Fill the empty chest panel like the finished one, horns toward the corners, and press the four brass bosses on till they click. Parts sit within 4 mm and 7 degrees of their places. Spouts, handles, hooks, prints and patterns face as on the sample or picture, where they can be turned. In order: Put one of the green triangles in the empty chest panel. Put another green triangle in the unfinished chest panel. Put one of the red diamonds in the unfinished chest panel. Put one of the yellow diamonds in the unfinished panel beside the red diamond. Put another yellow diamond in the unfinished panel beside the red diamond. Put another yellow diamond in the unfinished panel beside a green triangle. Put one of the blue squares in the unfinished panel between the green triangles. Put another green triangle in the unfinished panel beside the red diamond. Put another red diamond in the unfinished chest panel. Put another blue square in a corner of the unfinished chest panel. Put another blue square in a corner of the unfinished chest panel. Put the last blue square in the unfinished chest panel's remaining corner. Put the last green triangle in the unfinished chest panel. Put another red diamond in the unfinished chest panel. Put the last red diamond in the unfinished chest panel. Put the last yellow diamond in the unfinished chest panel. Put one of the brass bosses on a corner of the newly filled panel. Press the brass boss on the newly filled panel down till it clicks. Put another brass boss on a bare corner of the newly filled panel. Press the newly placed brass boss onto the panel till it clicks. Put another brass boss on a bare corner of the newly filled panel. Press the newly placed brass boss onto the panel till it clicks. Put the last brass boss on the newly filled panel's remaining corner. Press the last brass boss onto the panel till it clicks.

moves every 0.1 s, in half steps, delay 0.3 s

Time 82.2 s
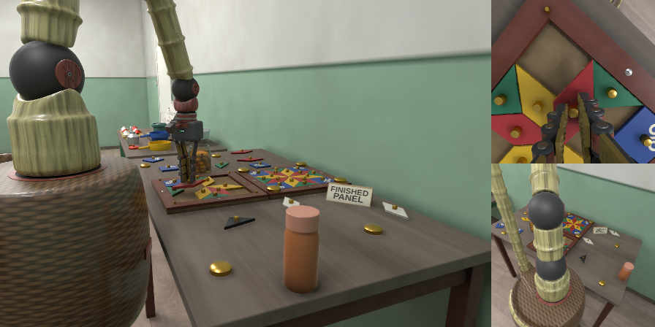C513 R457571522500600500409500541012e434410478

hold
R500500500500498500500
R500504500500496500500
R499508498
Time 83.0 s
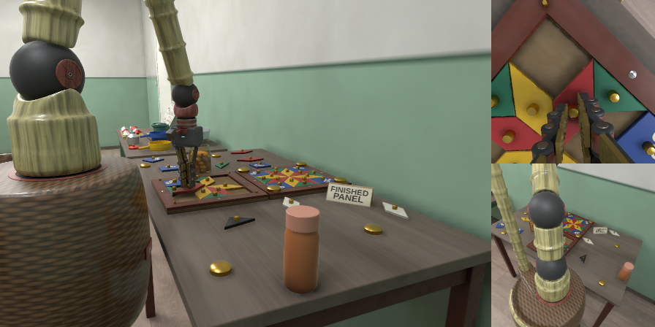C513 R457574522500600501408500540012e435411480

hold
hold
hold
hold
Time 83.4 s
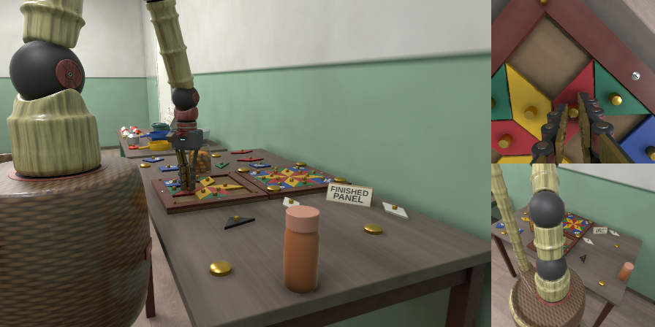C513 R457576522500600500408500540013e435413481

R497494497
R497486497
R499472498
R499448498
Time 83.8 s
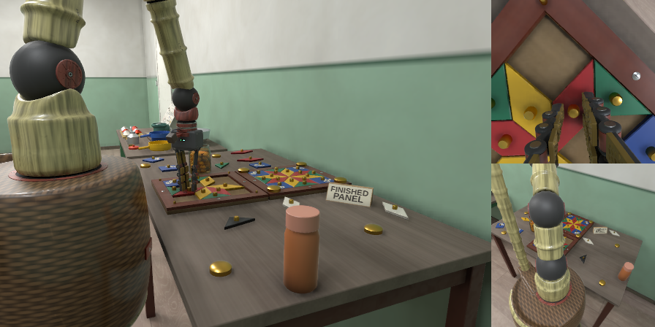C513 R457576522500600500408500540022e435413481

R499428498
R499410498
R499406498
R500412500
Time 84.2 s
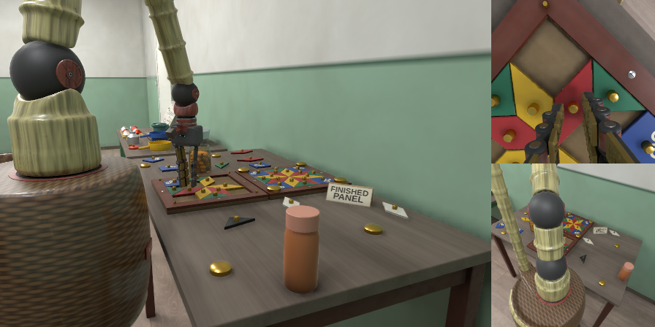C513 R457569522500600501408500540022e432407475

R499430498
R499450498
R499468498
hold
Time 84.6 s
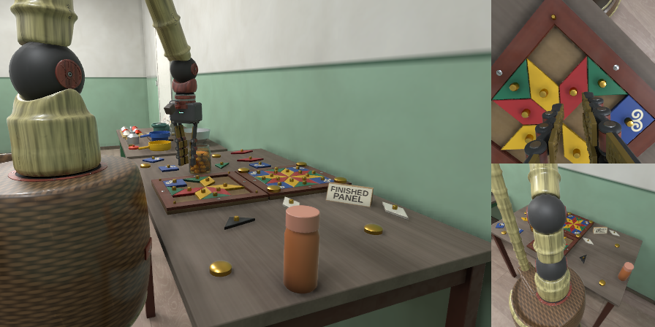C513 R457551522500600501408500540022e427398464

R499494498
hold
hold
hold
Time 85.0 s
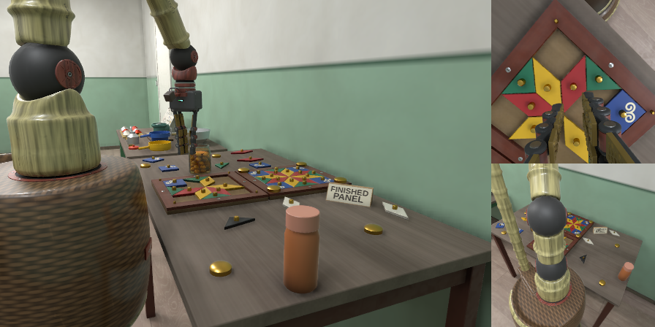C513 R457546522500600501408500540022e426396462

R497496497
R496496495
hold
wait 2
B500501500
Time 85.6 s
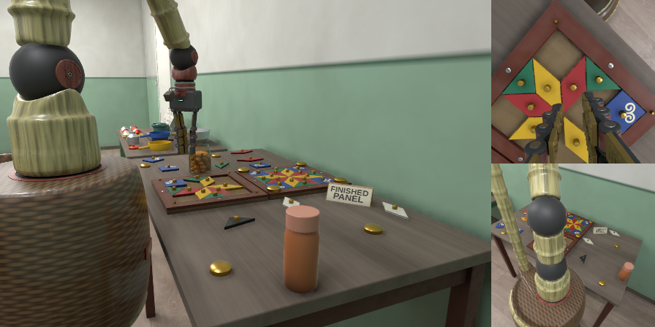C513 R457545522500600500408500540022e426396462

B499504500
B498508500
B496512500
B495516500
B494520500
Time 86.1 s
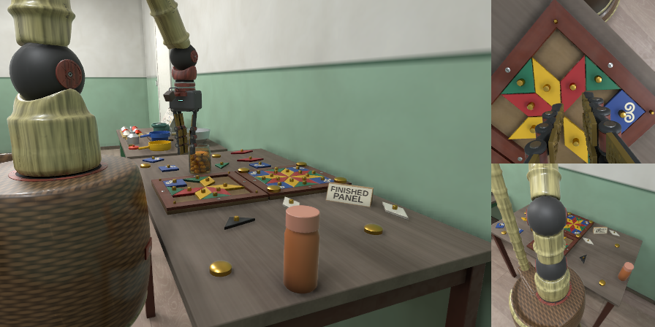C513 R457545523500600501408500540022e425396464

B492524500
B491527500
B490531500
B490534500
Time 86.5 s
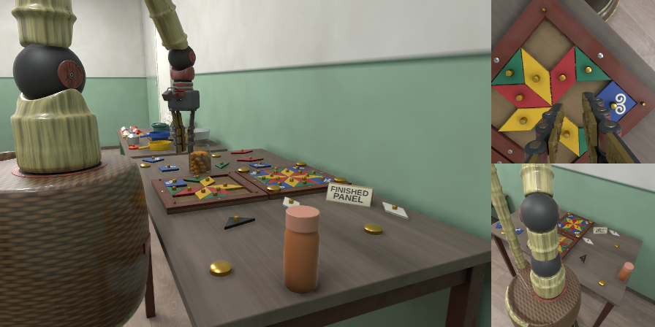C513 R454546532500600501408500540022e422396472

B488537500
B487540500
B487543500
B486545500
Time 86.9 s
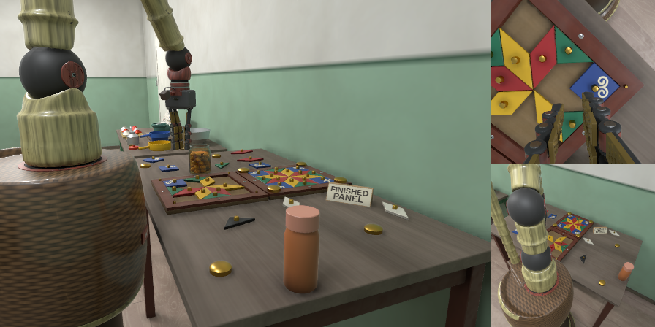C513 R449546545500600501408500540022e417396485

B485546500
B485547500
B485548500
B485549500
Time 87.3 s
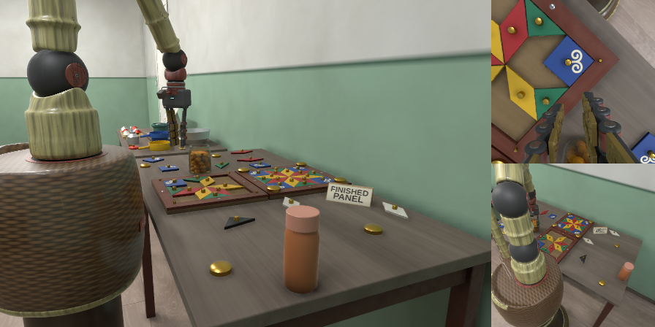C513 R441546566500600500408500540022e410396503

B484550500
B484550500
B485550500
B485549500
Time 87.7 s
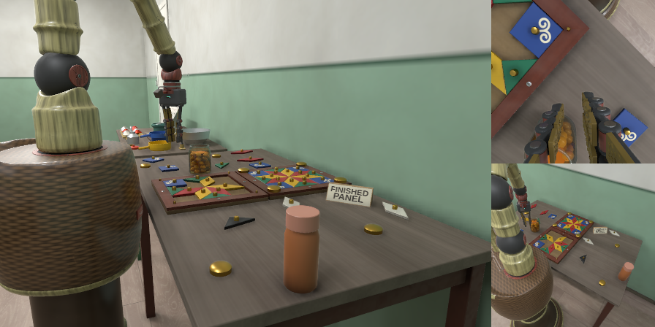C513 R434545583500600501408500540022e403396523

B485547500
B485546500
B486544500
B487542500
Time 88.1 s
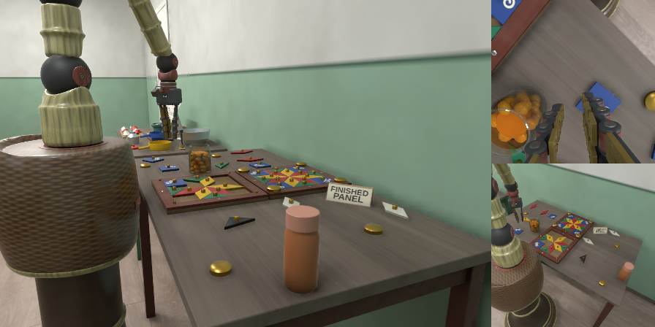C513 R426546605500600500408500540022e395396543

B488540500
B489537500
B489534500
B490530501
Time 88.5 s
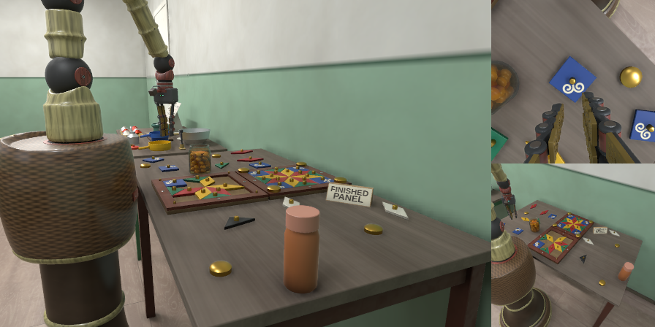C513 R420545620500600500408500540022e388396560

B491527500
B493524500
B494520500
B495516500
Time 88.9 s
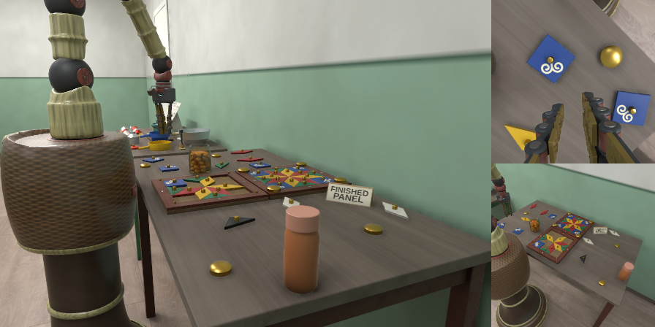C513 R414545634500600500408500540022e383396573

B496511500
R497496497 B498507500
hold
hold
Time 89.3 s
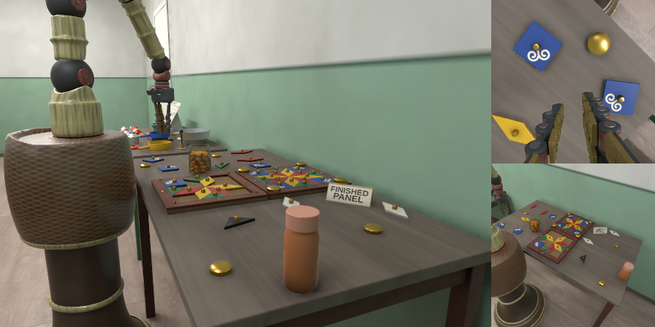C513 R412546641500600500408500540022e381396580

hold
R491502505500500500514
R481510514
R464522526
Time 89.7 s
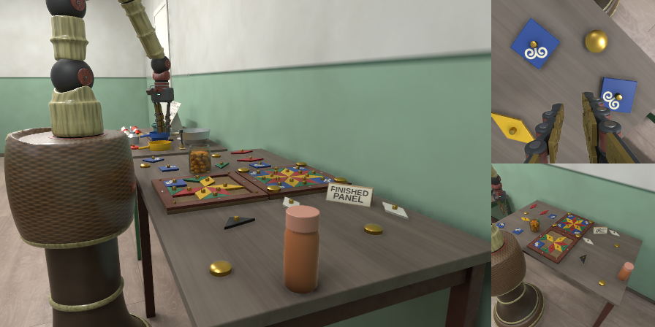C513 R412545641500600501408500540022e381396580

R454532535
R444546543
R441556545
R446566541
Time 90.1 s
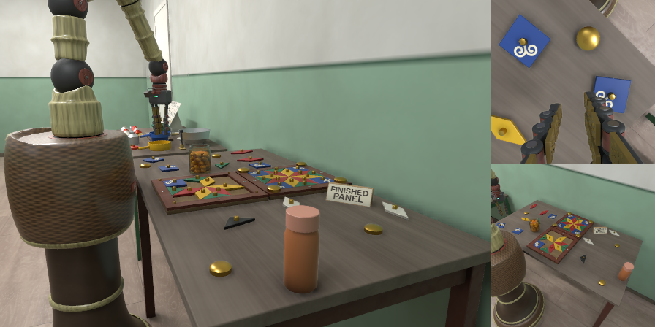C513 R405551647500600500408500540036e380399586

R455572531
R470570518
R484558509
R493542501
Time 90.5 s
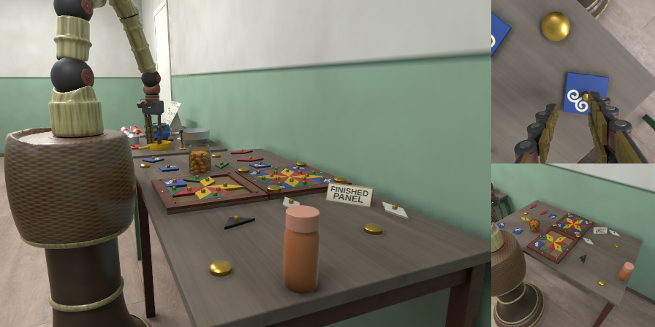C513 R395566656500600499408500540036e378407600

R497524500
R499510498
hold
hold
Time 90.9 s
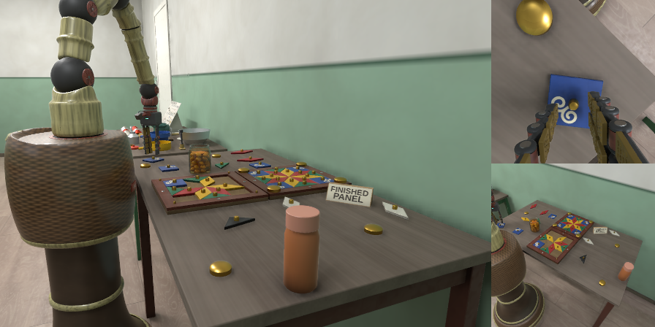C513 R394574657500600500408500540036e379414607

hold
R497506497
R497514497500500500481
R497516497
R499510498
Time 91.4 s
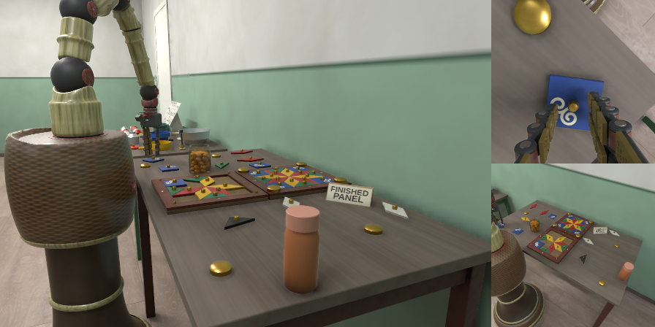C513 R394575657500600500408500540036e379414607

R499506498
hold
hold
R497496497502500499472
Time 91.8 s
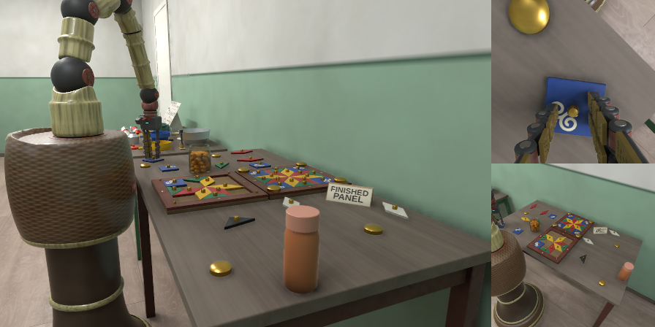C513 R393579657500600500408500540031e380417609

hold
hold
R499496498
R499494498
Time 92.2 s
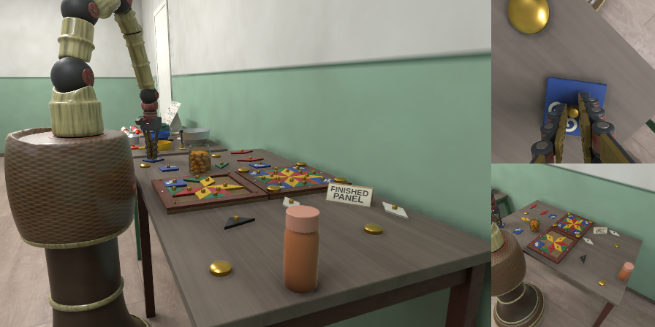C513 R393579656500600501408500540013e379416609

R499482498
R500464497
R502436496
R503414492
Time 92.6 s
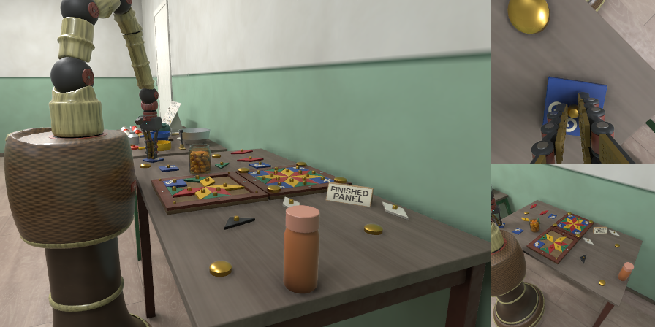C513 R393578656500600501408500540012e379416608

R510398484498502501500
R518394471498504501500
R531402457498506501500
R545416442499508498500
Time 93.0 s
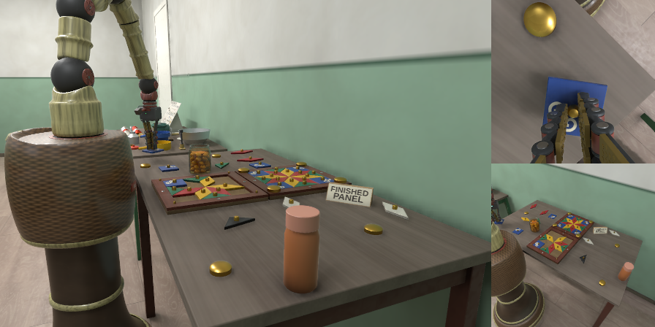C513 R395562655500600501408500540012e377406598

R558442426499510498500
R563464417497510500500
R567484410497512500500
R570492410499512498500
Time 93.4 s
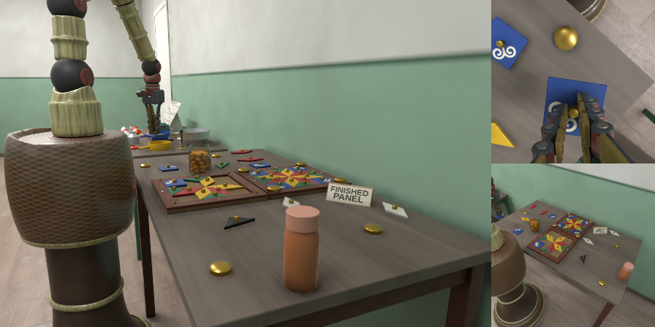C513 R405544642500600502411499546012e377395580

R569498409499512498500
R569498409497512497500
R569498409497512497500
R569498409497512497500
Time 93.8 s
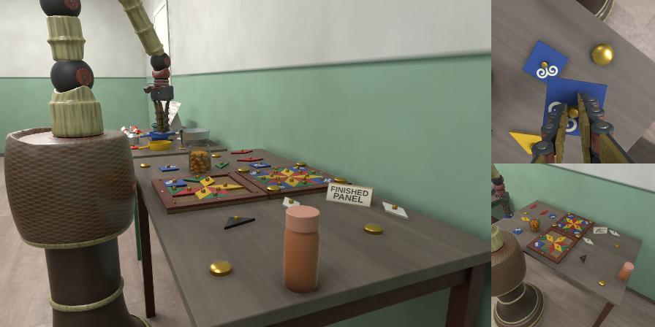C513 R418543626499600502415498552012e380393570

R570498407499512498500
R570498407499512498500
R569498409496512498500
R569498409496512498500
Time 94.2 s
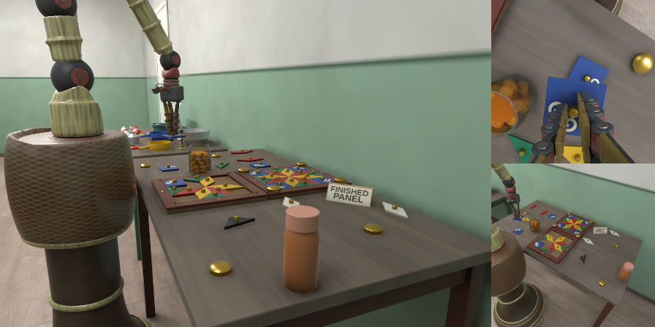C513 R432543607500600502419499559012e384392563

R569498409497512497500
R570498407499512498500
R570498407497512500500
R570498407496512498500
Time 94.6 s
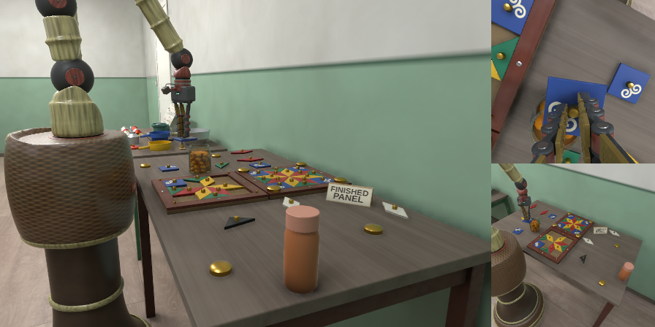C513 R447543588500600502425499566012e389392557

R570498410497512497500
R570498410497512497500
R569498409499512498500
R570498407499512498500
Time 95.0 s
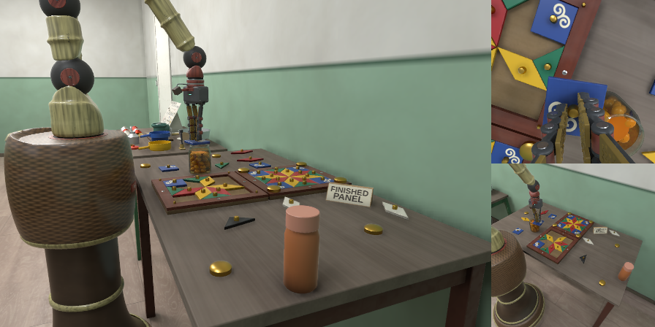C513 R461543569500600501430499572012e396393552

R570500407497512500500
R570500407497512500500
R570504407499512498500
R569510409497512497500
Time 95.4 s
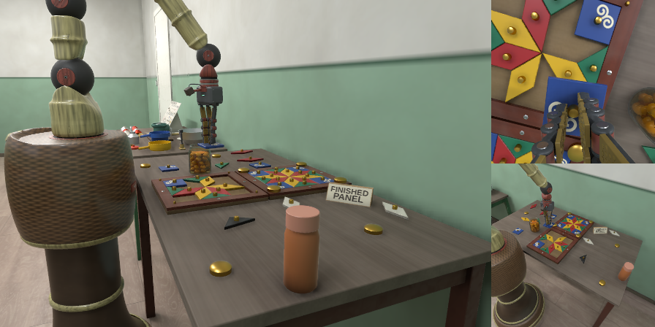C513 R476543551500600501437499577012e405396545

R563528414497512497500
R558550423499510498500
R547576438499508498500
R534590454
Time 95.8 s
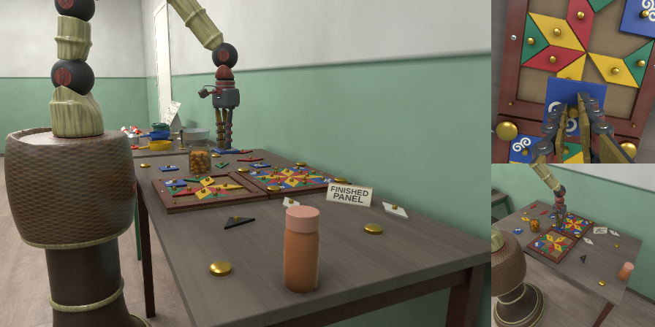C513 R491547530500600501444499583012e416402538

R516590473499504498500
R505578488499502498500
R500556494
R499536498
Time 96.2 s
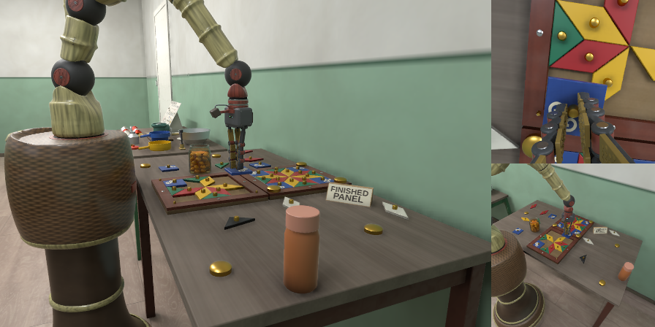C513 R498563522500600501447499585012e430413532

R498516501
hold
hold
R499496498
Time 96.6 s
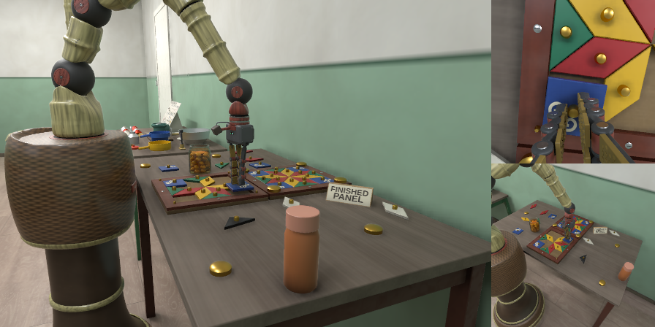C513 R498572522500600500447500585012e435419531

hold
hold
R498498501
hold
R497496503
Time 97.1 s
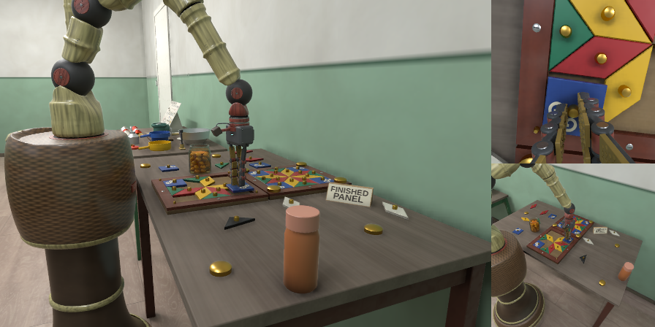C513 R498572522500600500447500585012e435419531

hold
hold
hold
R497498497500498500500
R496500495
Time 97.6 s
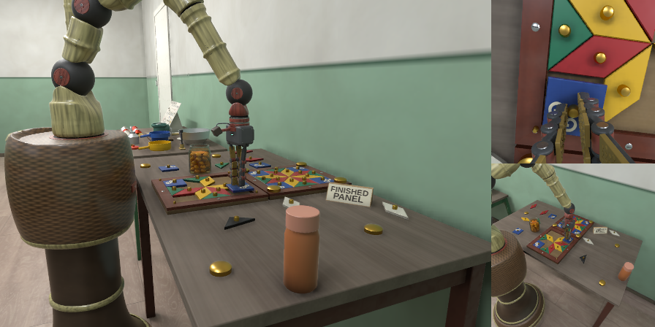C513 R498572522501600500447500585012e435419532

R495502494500498500500
R496502495500498500500
R496506498
R497510500
R497510500
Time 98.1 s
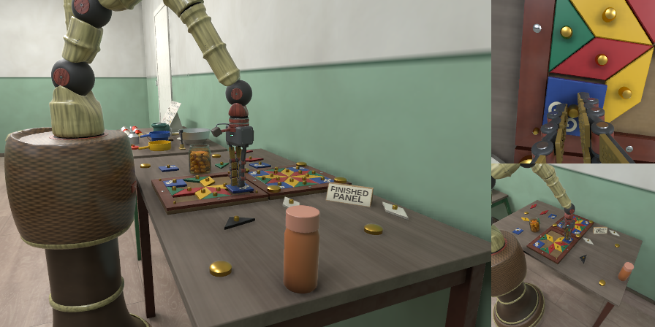C513 R498573521500600500446500584012e435419531

R500508500499500498510
R497504500
hold
hold
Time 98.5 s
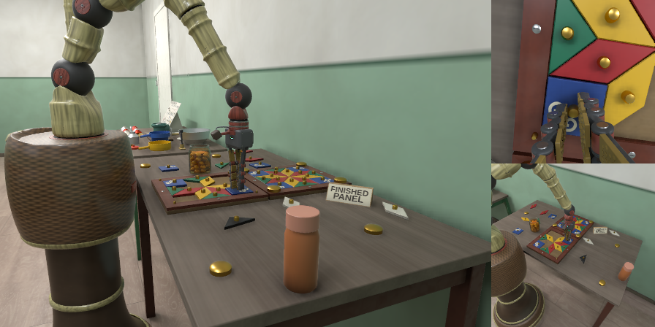C513 R498575521500600500446500584012e437421531

hold
hold
R497494500
R498482501
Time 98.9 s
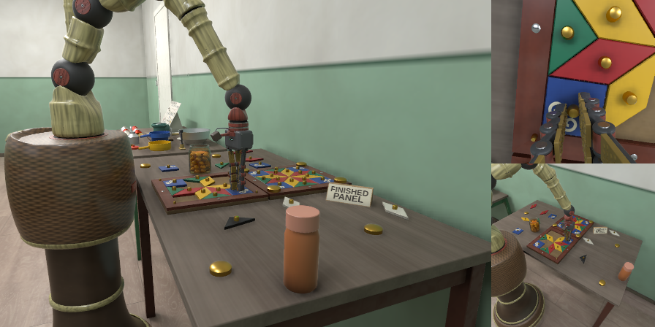C513 R498576521501600500446501584020e437421531

R501468504500500500514
R504450523
R508442549
R514450580
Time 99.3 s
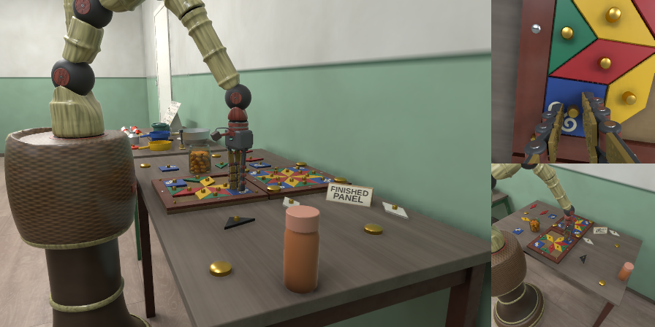C513 R498574521501600500446501584022e435419531

R518466601
R519484611
R522492611
R520498612
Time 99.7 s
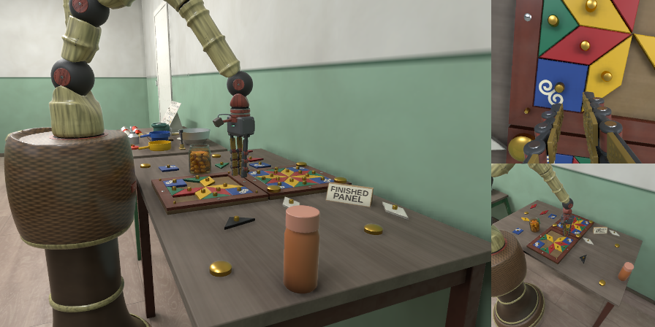C513 R501564536501600499446501584033e432414540

R519498611
R519496611
R521496609
R521496609
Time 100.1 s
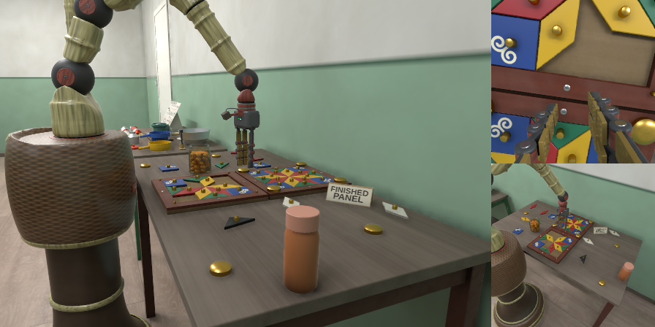C513 R505563557501600499446501584037e434416552

R521498609
R521498609
R521498609
R519498608
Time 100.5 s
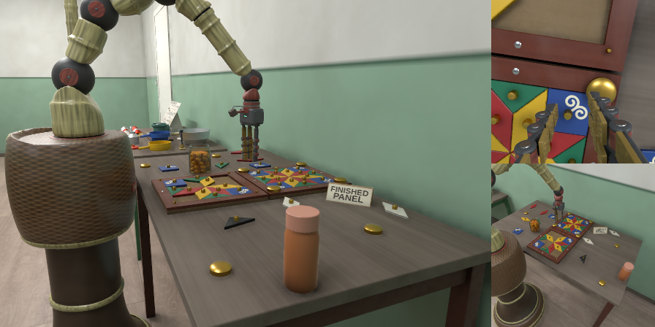C513 R510563580500600499446501584037e437421564

R519500608
R521508606
R518518601
R514534580
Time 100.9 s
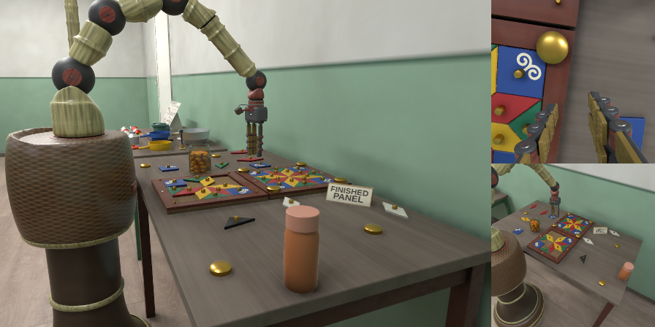C513 R515563604500600499446501584037e440427576

R510542555
R504540526
R501526507
R497512497
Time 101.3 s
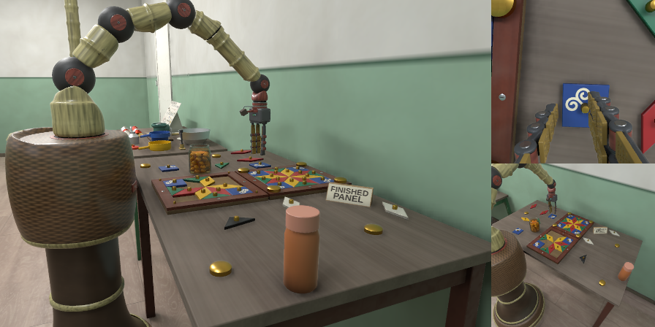C513 R519569624500600499446501584037e444438586

hold
hold
hold
R499506498
